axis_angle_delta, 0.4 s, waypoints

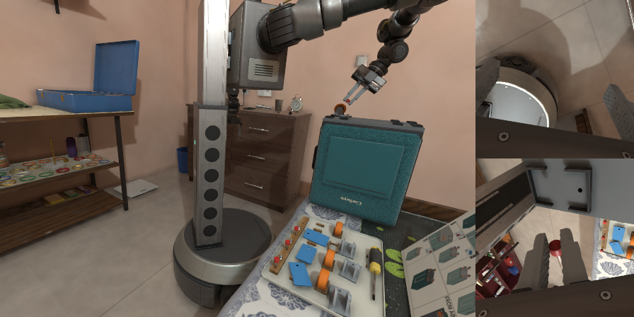R 394 -227 957, -52 21 -83, 62 -58 -54, 14. L 131 525 674, 0 0 -100, 100 4 0, 110. Base. Camera -270 -944 959, 29 91 -29, 96 -28 6

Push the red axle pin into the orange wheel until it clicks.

right position: 10.2 11.5 2.7; rotation: -0.91 -0.39 -0.15 16.0; gripper: 0.0
left position: 0.0 0.0 0.0
base: 0.0 0.0 0.0
